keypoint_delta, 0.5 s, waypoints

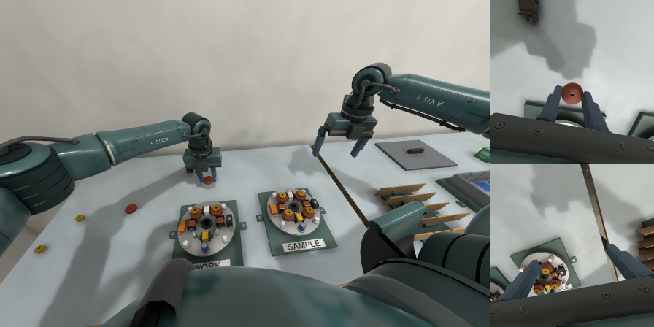R 280 319 397, -1 100 0, 100 1 -1, 110. L -132 432 390, 0 100 1, 100 0 8, 34. Base. Camera 1295, 0 68 73, 100 0 0

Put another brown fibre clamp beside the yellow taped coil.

R500500500 L531455396491501478508501518 B500500500
